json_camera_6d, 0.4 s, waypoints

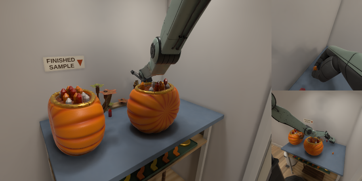R 42 34 1134, -35 77 53, 62 -23 75, 4, tips 19 41 149, 21 74 150, 8 52 90, -13 49 80. Base. Camera 414, 2 -95 -31
{"arm": {"position": [0.042, 0.034, 1.134], "rotation": [-0.706, -0.589, 0.394, 0.616, -0.235, 0.752], "gripper": 0.004, "thumb": [0.019, 0.041, 0.149], "index": [0.021, 0.074, 0.150], "middle": [0.008, 0.052, 0.090], "ring": [-0.013, 0.049, 0.080]}, "base": [0.000, 0.000, 0.000]}

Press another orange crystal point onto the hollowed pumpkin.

{"arm": {"position": [0.042, 0.034, 1.134], "rotation": [-0.706, -0.589, 0.394, 0.616, -0.235, 0.752], "gripper": 0.000, "thumb": [0.021, 0.059, 0.142], "index": [0.024, 0.056, 0.144], "middle": [0.008, 0.053, 0.083], "ring": [-0.013, 0.049, 0.074]}, "base": [0.000, 0.000, 0.000]}
